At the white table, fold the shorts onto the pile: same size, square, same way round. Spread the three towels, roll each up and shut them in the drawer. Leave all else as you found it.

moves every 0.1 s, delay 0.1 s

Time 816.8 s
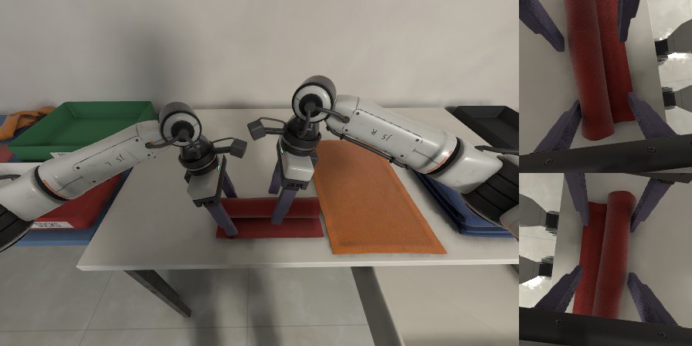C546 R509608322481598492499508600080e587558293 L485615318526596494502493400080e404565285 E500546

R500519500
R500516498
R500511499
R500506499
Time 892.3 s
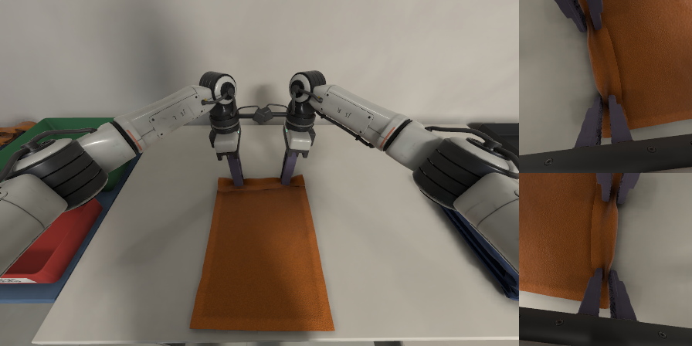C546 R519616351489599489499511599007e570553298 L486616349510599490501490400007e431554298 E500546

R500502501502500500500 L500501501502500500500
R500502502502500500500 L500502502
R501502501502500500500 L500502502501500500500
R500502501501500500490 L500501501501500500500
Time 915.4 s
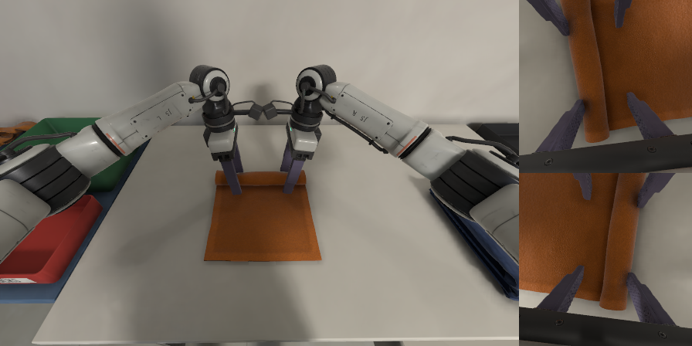C546 R519610345486599493499507600076e578557296 L486610344514599493501493400076e424555296 E500546

R500499492 L500499492
R500499495 L500500494
R500500497 L500500497
hold
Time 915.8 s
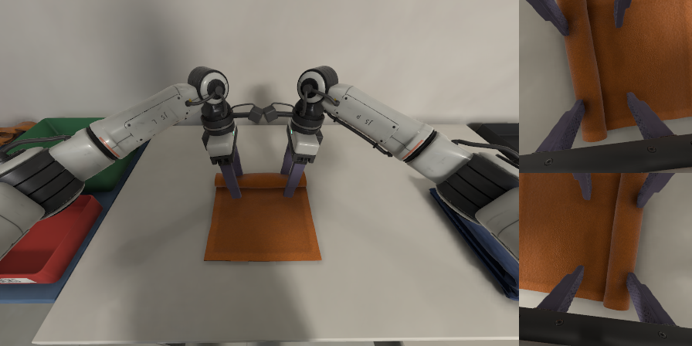C546 R519610342486599493499507600076e580558295 L486610341514599493501493400076e422556295 E500546

R500500500
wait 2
R500499498 L500500497
R500499495 L500499495
R500499492 L500499493
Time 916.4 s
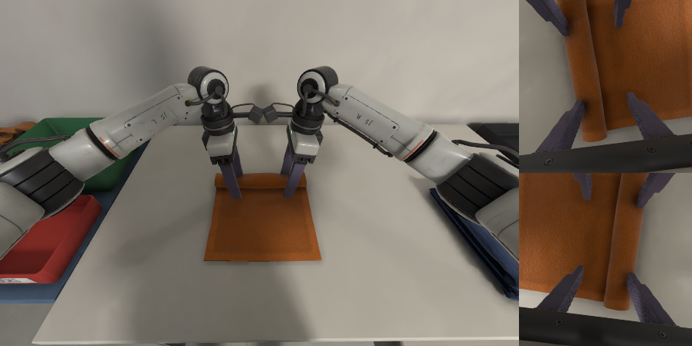C546 R519610342486599493499507600076e580558295 L486610340514599493501493400076e422556295 E500546

R500499490 L500499491500501500500
R500499489 L500499490
R500499489 L500499491
R500499489 L500499491
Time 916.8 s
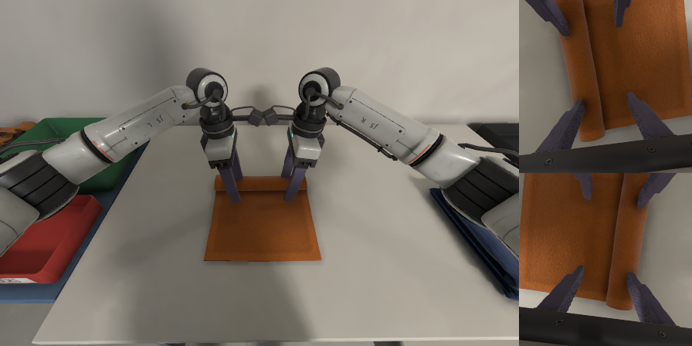C546 R519609338486599493499507600076e583559294 L486609337514599493500493400076e419557294 E500546

R500499490 L500500491
R500500490 L501500491
R500500490 L500500491
R500500491 L500500493
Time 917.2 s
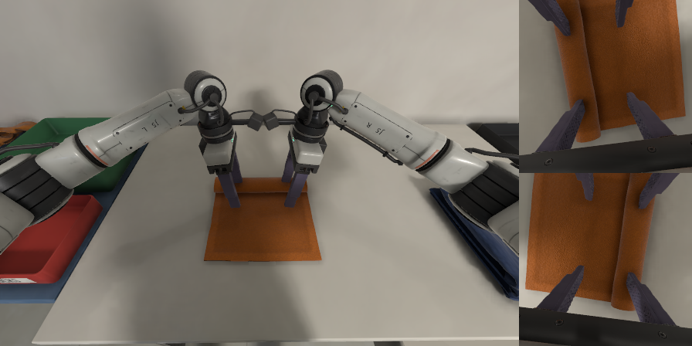C546 R519609333486599493499507600076e586560292 L486609333514599493500493400076e417558293 E500546

R500500494 L500500495
hold
R500500499
hold
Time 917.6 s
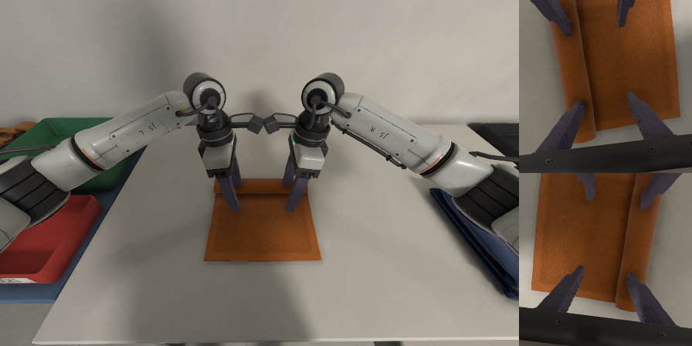C546 R519609331486599493499507600076e587561292 L486609331514599493500493400076e416558293 E500546

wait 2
R500496502500501500504 L500500500500500500504
R500492506
R499492514500500501500
R498496522500500502500 L500499500
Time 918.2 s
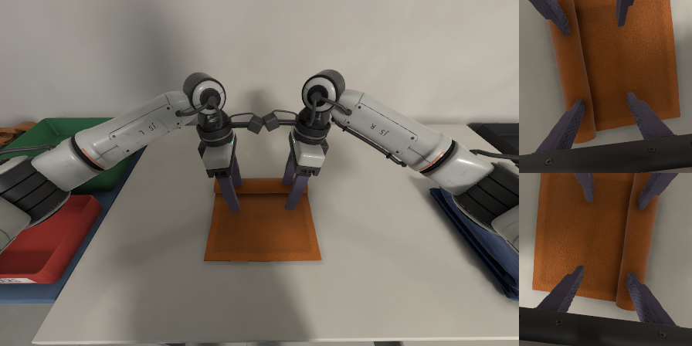C546 R519607332486599493500507600079e586560293 L486609331514599493500493400076e416559293 E500546

R498501525500500502500 L500495501
R499506522 L500492504
R499514514501500501500 L501493510500500499500
R500520506 L502496516500499498500
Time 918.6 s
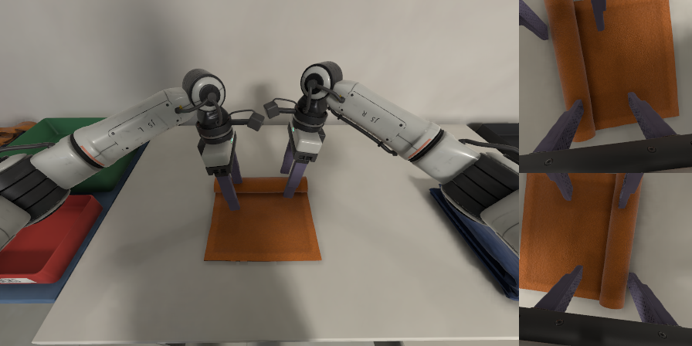C546 R518608341484598492500508600080e581558295 L486607331514599493500493400080e417557293 E500546

R500519501 L502498521500499498500
R500514499 L502500522500500498500
R500508499 L501505519
L501511515
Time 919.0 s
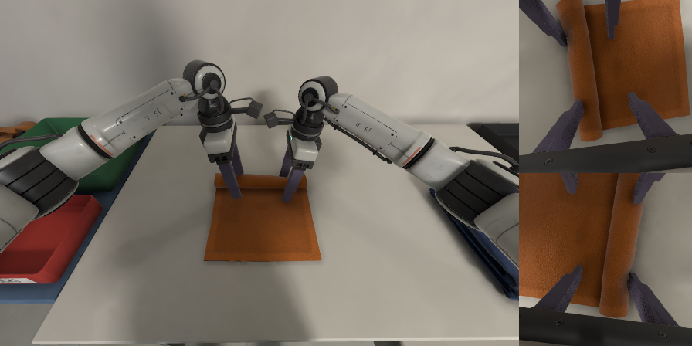C546 R518615343483598493500507600080e581561294 L486606340517598492500492400080e421556295 E500546

L500516508501499500500
L500518502
L500516500
L500512499
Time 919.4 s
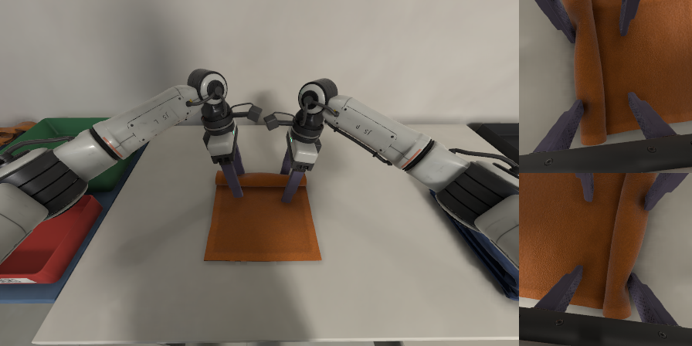C546 R518615343483598494500506600080e581561294 L487612343517598493501493400080e423557295 E500546

R501501499499500500500 L500507499
hold
hold
hold
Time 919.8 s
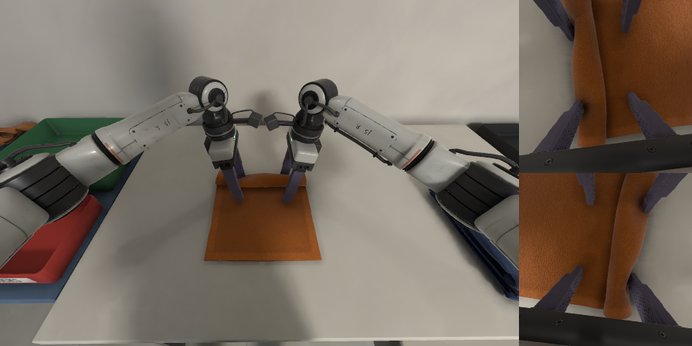C546 R518615343483598493500507600080e581561294 L487614344518598494501494400080e422559295 E500546

R500499500 L499502498
R499496500 L499500498498501500500
R499493498 L499497496
R499491497 L500494494
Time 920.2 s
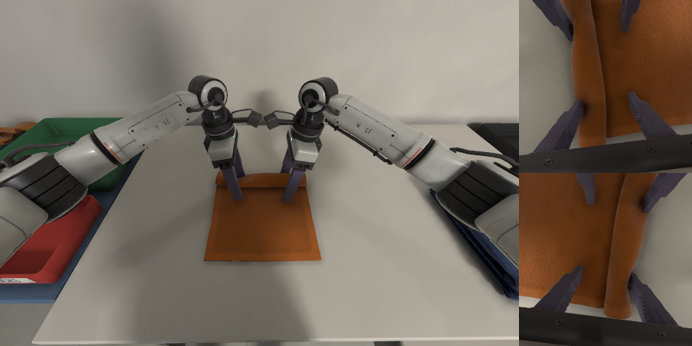C546 R518614342483598493500507600080e581561294 L487614343518598494500493400080e422558295 E500546

R500491495 L500493493
R500492494 L499494493499500500500
R500494493 L499495491
R500496492 L500496490
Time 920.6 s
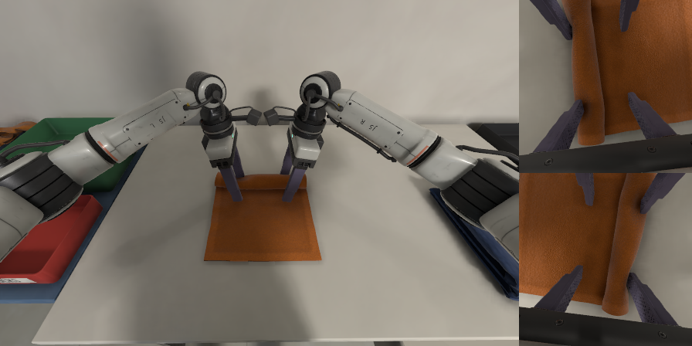C546 R518611340483598493500507600080e582560294 L486611340517598493500492400080e421558295 E500546

R500498491 L501497490
R500498491 L500498490
R500498491 L500499490
R500499490 L500499490
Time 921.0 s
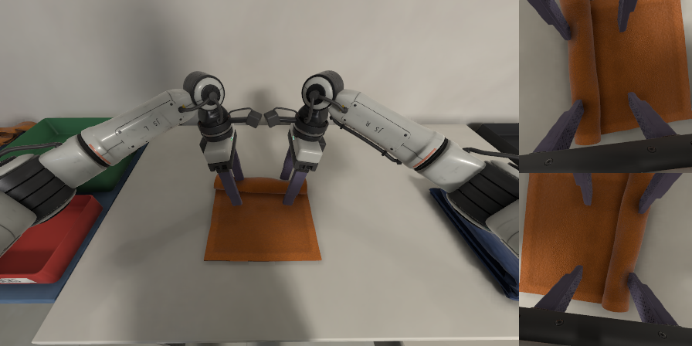C546 R518609336483598493500507600080e585560293 L486610335517598493500492400080e418558293 E500546

R500500490 L500500490
R500500490 L500500490
R500500490 L500500490
R500500491 L500500491
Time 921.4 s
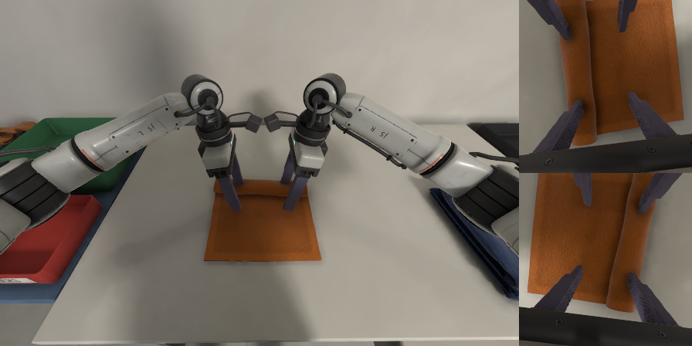C546 R518609332483598493500507600080e587561292 L487610331517598493500492400080e416559293 E500546

R500500492 L500500493
R500500494 L500500495
L500500497
hold
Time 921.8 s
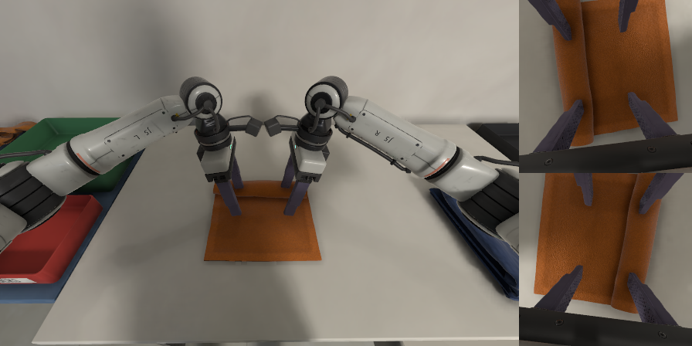C546 R518609329483598493500507600080e588562291 L487610328517598492500492400080e415560292 E500546

hold
L500495501500500500503
L500490502
L502490508500500498500
L505495515500500497500
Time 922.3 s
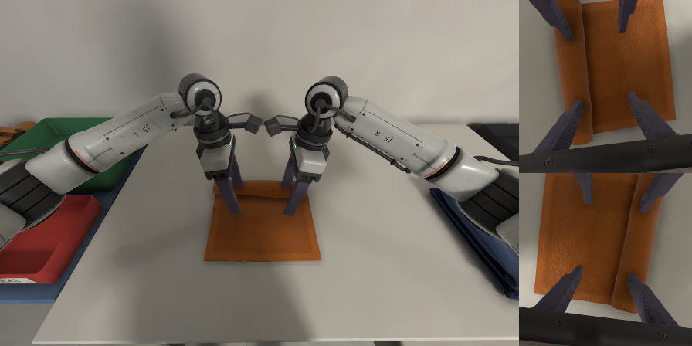C546 R518609329483598493500507600080e588562291 L487608329517598492500492400080e415559292 E500546

L507498520500499496503
L508499523501499496503
L505503521501500497503
L502509517
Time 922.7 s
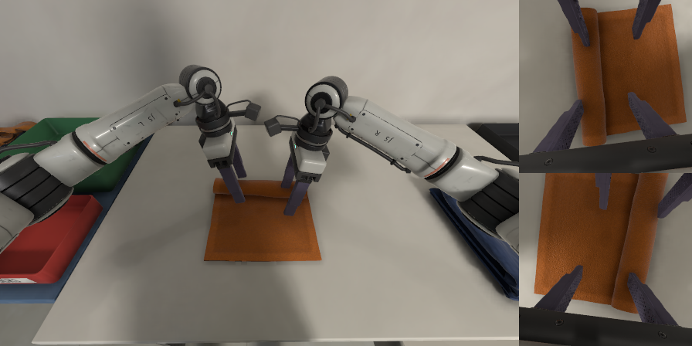C546 R518609329483598493500507600080e588562291 L489606337523597492501492400083e418558294 E500546

L500515510
L500519503
L500517500
L500513499
